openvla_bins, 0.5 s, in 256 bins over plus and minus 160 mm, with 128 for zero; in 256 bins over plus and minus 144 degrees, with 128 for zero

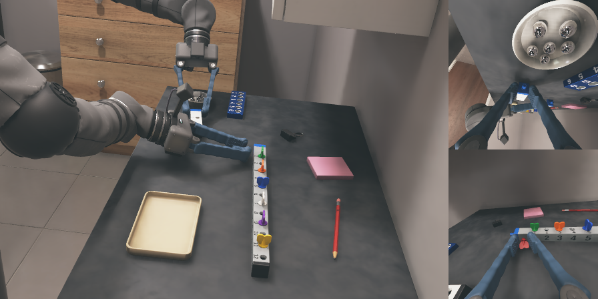R 35 0 1060, 92 25 31, 16 48 -86, 21. L -67 -92 1202, 0 96 -28, 99 3 10, 24. Camera 525, 8 -88 -47

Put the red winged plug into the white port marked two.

121 123 116 128 125 136 37 128 129 127 128 128 128 0
